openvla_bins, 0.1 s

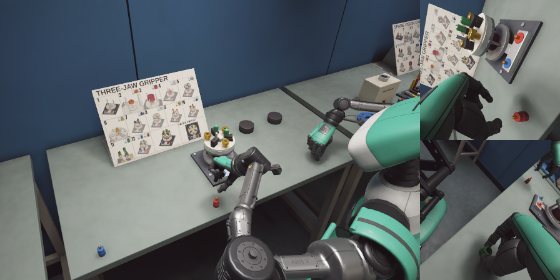R 435 65 1251, -2 79 62, -73 41 -55, 3, tips 15 32 124, 16 57 126, 7 44 67, -10 41 59, -21 40 54. L 28 145 1025, -45 76 47, 25 61 -75, 19, tips 15 -23 124, 15 -70 125, 7 -44 74, -10 -40 66, -22 -39 59. Base. Camera 840, 2 -78 -62

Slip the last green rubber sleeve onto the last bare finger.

128 128 128 128 128 128 0 128 128 128 128 128 128 128 128 128 128 128 128 128 128 128 127 135 129 128 128 128 50 128 128 128 128 128 128 128 128 128 128 128 128 128 128 128 128 128 128
